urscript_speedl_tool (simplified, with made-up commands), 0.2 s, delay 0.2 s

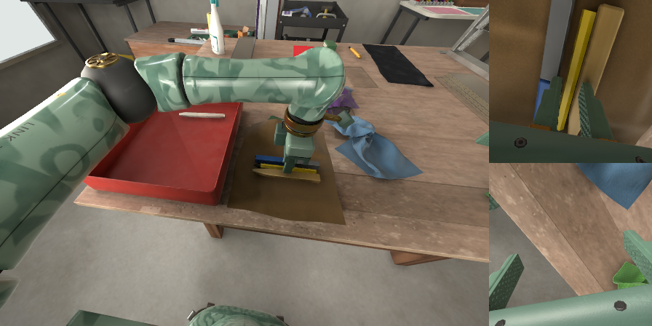R 409 208 164, 0 100 -1, 47 1 88, 110. L 109 332 256, 0 100 1, -15 1 -99, 20. Base. Head 8 52. Camera 366, 0 79 62, 100 0 0

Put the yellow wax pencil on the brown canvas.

right: speedl(in_tool([0.000, 0.000, 0.000, 0.00, 0.00, 0.00]), a=5)
right: rq_move(0)
left: speedl(in_tool([-0.012, -0.009, -0.123, 0.00, 0.00, 0.00]), a=5)
left: rq_move(197)
set_base([0.000, 0.000, 0.00])
set_head([0.00, 0.00])
